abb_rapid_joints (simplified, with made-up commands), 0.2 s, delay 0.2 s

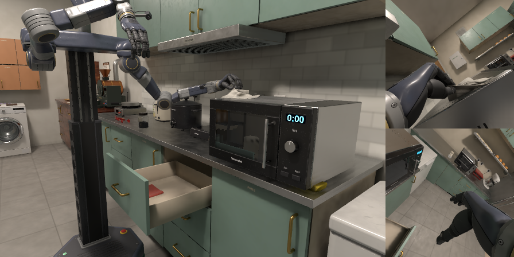R joints 0 109 -72 69 67 -99 64, 538 61 1362, 0 0 -100, 100 0 0, 96, tips 15 -12 123, 21 106 124, 4 106 125, -13 107 122, -28 104 102. L joints 82 48 -37 63 119 -54 -81, 531 595 1235, 88 -9 -47, -47 5 -88, 0, tips 16 -39 126, 22 -51 126, 4 -49 126, -12 -47 122, -28 -49 110. Torso joints 743. Camera 1411 -347 1271, -78 59 -19, 60 80 0
T_ROB_R: MoveAbsJ [0.0,109.2,-71.9,68.8,66.6,-99.5,63.9], v10, fine, tool0;
T_ROB_R: g_MoveTo 96.0;
T_ROB_R: Set_thumb [14.9,-12.0,123.1];
T_ROB_R: Set_index [21.1,105.6,124.2];
T_ROB_R: Set_middle [3.9,106.3,125.3];
T_ROB_R: Set_ring [-12.6,106.7,121.6];
T_ROB_R: Set_little [-28.2,104.3,102.2];
T_ROB_L: MoveAbsJ [82.0,48.1,-37.0,62.8,118.9,-54.0,-80.7], v10, fine, tool0;
T_ROB_L: g_MoveTo 0.0;
T_ROB_L: Set_thumb [15.5,-39.0,125.7];
T_ROB_L: Set_index [21.6,-51.4,126.0];
T_ROB_L: Set_middle [4.1,-48.9,126.5];
T_ROB_L: Set_ring [-12.4,-47.3,121.9];
T_ROB_L: Set_little [-27.8,-48.8,109.6];
Set_torso [743.3];

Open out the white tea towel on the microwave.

T_ROB_R: MoveAbsJ [0.0,109.3,-71.9,68.7,66.6,-99.5,63.9], v10, fine, tool0;
T_ROB_L: MoveAbsJ [82.0,48.3,-37.0,63.6,118.8,-53.5,-79.6], v20, fine, tool0;
T_ROB_L: g_MoveTo 0.6;
T_ROB_L: Set_thumb [17.6,-64.0,115.7];
T_ROB_L: Set_index [19.5,-37.8,121.1];
T_ROB_L: Set_middle [4.7,-41.1,122.6];
T_ROB_L: Set_ring [-12.4,-47.2,121.9];
T_ROB_L: Set_little [-27.7,-48.7,109.6];
